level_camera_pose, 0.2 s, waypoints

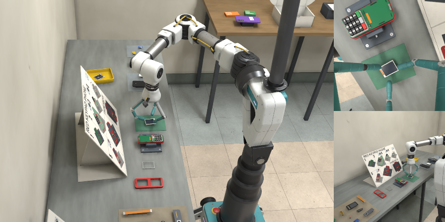R 12 1259 1416, 0 100 0, -68 0 73, 47, tips 0 -30 168, 26 15 167, -27 15 168. Camera 1266, 5 64 77, 100 -7 0
R503815604500600500432500573047t500500500i500500500m500500500

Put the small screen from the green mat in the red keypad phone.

R503818604500600500432500573047
